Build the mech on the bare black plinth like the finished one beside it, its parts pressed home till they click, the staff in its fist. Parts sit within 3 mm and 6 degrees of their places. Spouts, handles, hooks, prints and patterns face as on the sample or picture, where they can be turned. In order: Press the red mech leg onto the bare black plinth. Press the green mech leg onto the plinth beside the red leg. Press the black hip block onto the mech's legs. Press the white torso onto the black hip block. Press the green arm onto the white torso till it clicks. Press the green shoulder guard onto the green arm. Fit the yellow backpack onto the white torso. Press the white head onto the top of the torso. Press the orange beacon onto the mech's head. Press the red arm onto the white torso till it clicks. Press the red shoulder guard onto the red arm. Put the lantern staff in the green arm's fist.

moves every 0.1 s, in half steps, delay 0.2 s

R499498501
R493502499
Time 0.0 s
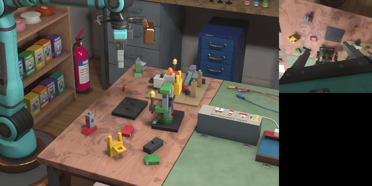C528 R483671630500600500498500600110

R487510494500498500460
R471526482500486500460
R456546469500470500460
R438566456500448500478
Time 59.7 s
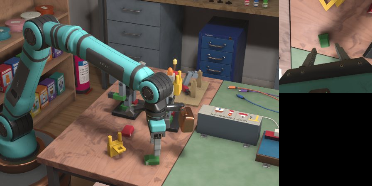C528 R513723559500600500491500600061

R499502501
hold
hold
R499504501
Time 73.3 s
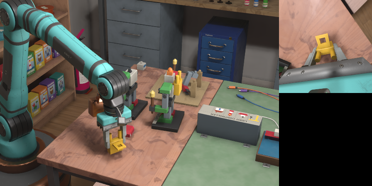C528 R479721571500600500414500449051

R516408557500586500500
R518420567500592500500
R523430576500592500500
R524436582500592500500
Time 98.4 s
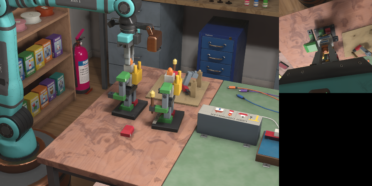C528 R490680647501600500540500592020

hold
R499506501
R499498501500500500500
hold
R496498502500500500514
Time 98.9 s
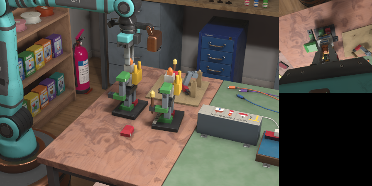C528 R491680647501600500540500592020

hold
hold
hold
hold
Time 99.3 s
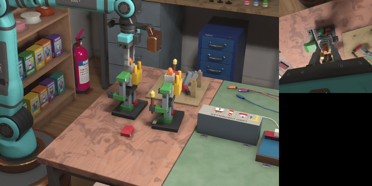C528 R490681647500600500540500592034

hold
R499484501
R499472501
R505460507500498500500
R513458512499494501518
R537470525498484506500
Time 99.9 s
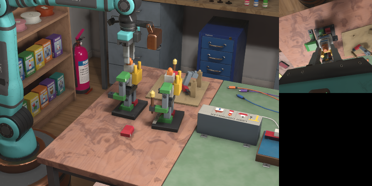C528 R491676648500600500540500592035

R562490539498472511500
R588514554498456520500
R603530564499444526500
R612544570503436530500
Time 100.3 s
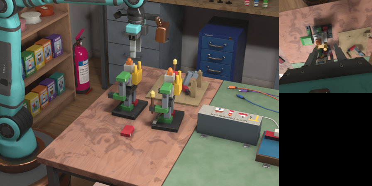C528 R501674653494600498525503597052

R614550571506436529500
R615554572506452524500
R615554572504470514500
R617556573
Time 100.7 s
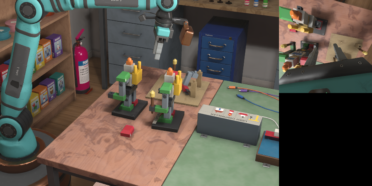C528 R522683666477597495486502599052

R618558572501496501500
R616562571
R613562568
R600556559
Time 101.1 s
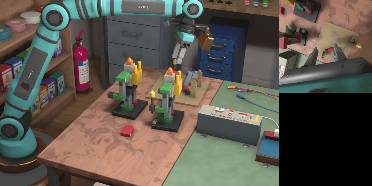C528 R547696681475597494480501598052

R581548550
R553536534
R530526521
R510514509
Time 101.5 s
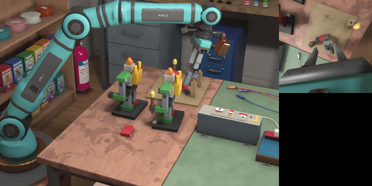C528 R561704689475597494480501598052

R503508503
hold
hold
hold
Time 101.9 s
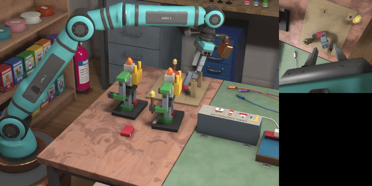C528 R563706690475597494480501598052

R497496500
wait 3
R496506499
R493516499
R489532498
R486544498
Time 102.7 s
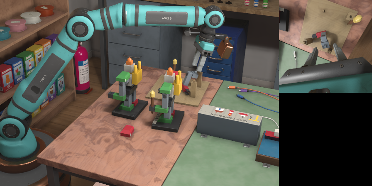C528 R562708690475597494480501598052

R487542497
R489530498
R493514499
hold
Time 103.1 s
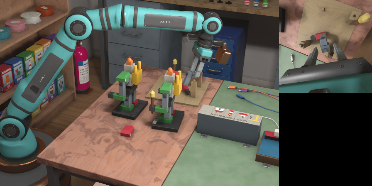C528 R560715689475597494480501598052

hold
R499498501500498500460
R499498501500498500460
R497498500500500500460
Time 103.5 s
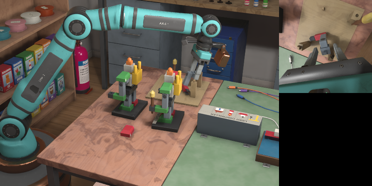C528 R560716689475597494480501598051

R499498499501500499471
hold
hold
hold
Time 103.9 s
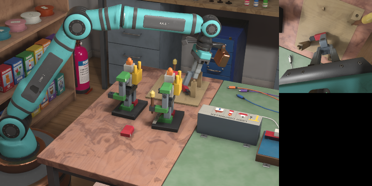C528 R560716689475597495480500598027

hold
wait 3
R499488499
R499474499
R490454496499504499500
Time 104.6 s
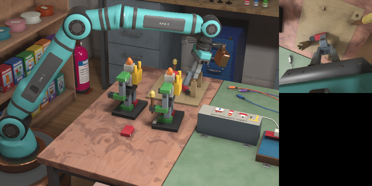C528 R560716689475597495479500598027

R478440491496512499500
R455436482491534495500
R434440472487558491500
R420450464482576487500
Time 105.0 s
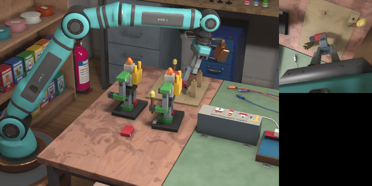C528 R557707687476597494488503599027

R417458461481584486500
R417466461481588486500
R418470463482588487500
R415472463482588487500
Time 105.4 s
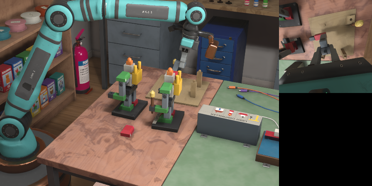C528 R540699680482598494546513588027

R414474461484588485500
R414476461486590485500
R414476461486590485500
R415478460489590485500
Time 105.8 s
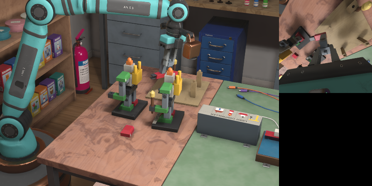C528 R527695674487599493583514554027

R414478461489590485500
R412478460492590485500
R412480460493586486500
R415484460494572489500
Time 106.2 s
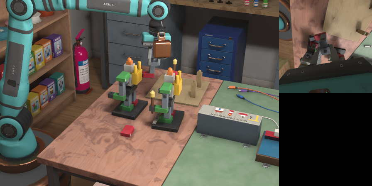C528 R511691666493600493600507498027

R422490461495554493500
R444498469497530495500
R466506478
R485510490500502500500
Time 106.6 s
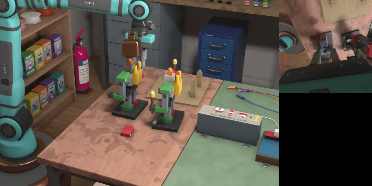C528 R497690659497600492592500461027

R493510496
R497506500
hold
hold
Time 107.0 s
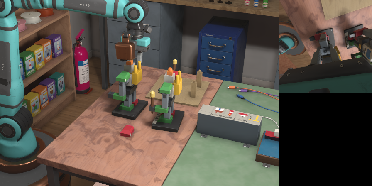C528 R495692658496600492592500460027

hold
R497500500499502499500
R499502499
R497508500
R497514500
R497516500
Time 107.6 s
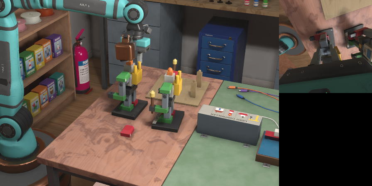C528 R495692657497600492591499459027

R497516500
R497514500
R497512500
R499514499
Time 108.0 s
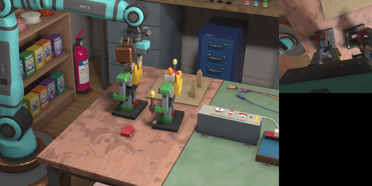C528 R495695657497600492591500459027

R499516499
hold
hold
R499506499
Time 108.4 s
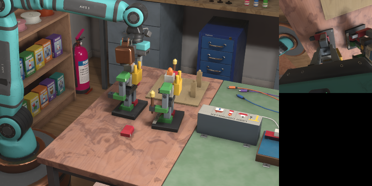C528 R495696658497600492591500459027

R499500501
R499498501
R497498500500500500514
hold
hold
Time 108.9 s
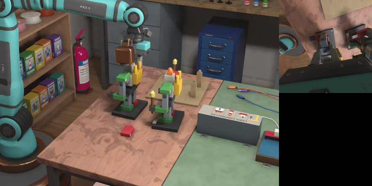C528 R495696658496600492591500459037

R499496501
hold
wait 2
R499486501
R499472501
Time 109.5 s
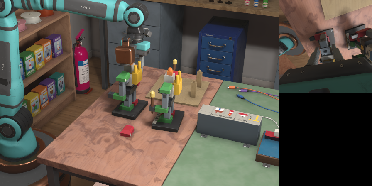C528 R495695658496600492591500459041

R499444504
R500422503500500500520
R499400492501500499500
R498396472501498499500
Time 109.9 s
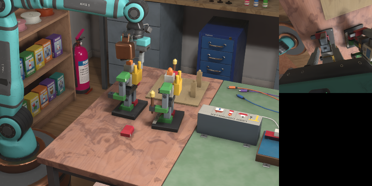C528 R496685658497600492591500459057

R494410444
R489436418503496500500
R485472390504496498500
R482500369504496498500
